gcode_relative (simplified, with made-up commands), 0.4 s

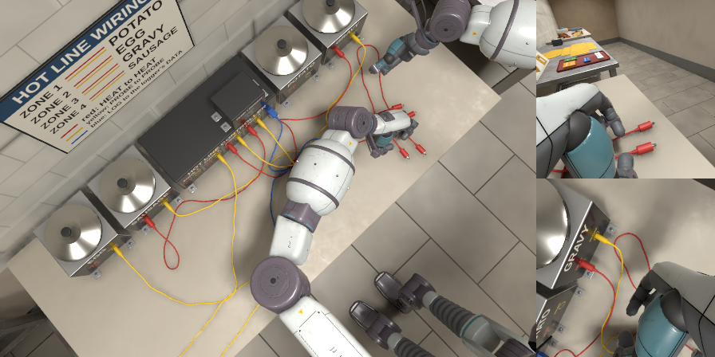R 689 -401 140, 21 86 -46, 4 -47 -88, 14, tips 24 34 133, 26 83 135, 9 54 93. L 502 -329 49, -41 -1 -91, 18 98 -9, 15, tips 24 -33 133, 26 -83 135, 9 -54 93. Base. Camera 550 150 1260, 13 -12 -98, -73 -68 -2

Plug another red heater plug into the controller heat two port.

T1 G91 G1 X0.0 Y0.0 Z0.0 A0.0 B0.0 C0.0 S13.9
T2 G91 G1 X0.0 Y0.0 Z0.0 A0.0 B0.0 C0.0 S14.7
M100 (base) -0.1 -1.6 0.0
